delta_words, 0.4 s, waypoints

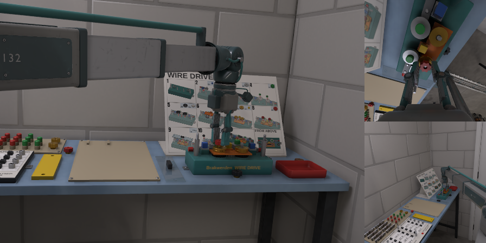R 125 241 1046, 0 100 0, 61 0 -80, 29. Base. Camera 331, 1 19 98, 100 -6 0

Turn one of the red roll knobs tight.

R up 1 cw 6 close 29 B499500500
